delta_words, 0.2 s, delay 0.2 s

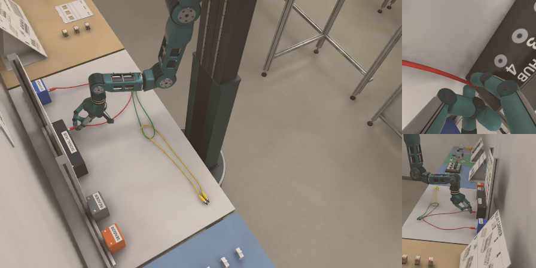R -395 1354 885, -61 69 -38, -59 -72 -37, 18, tips 0 29 105, 10 6 154, -10 6 154. Base. Camera 2256, 8 84 54, 100 -10 0

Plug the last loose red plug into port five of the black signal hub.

R right 1 tipaway 0 open 14t500500501i509505499m490506499 B500500500
